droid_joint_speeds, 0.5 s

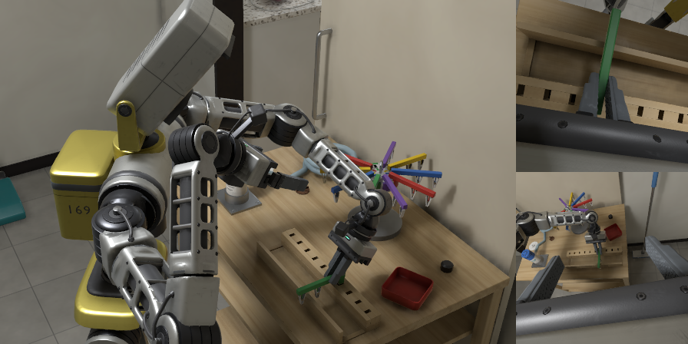R joints 89 59 -22 132 -74 90 37, 320 -152 546, 58 60 -55, 70 -72 -5, 110. L joints 74 25 -99 63 -65 80 -113, 444 107 76, -44 -30 -85, -57 82 0, 11. Torso joints 481. Base. Camera 368 -1201 1236, -6 83 -55, 100 8 1

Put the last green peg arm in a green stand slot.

[-0.01, 0.00, 0.00, 0.01, 0.00, 0.00, 0.00, 0.00, 0.19, 0.47, 0.05, 0.47, 0.12, -0.22, 0.68, 1.00, 0.002, 0.000, 0.000, 0.000]
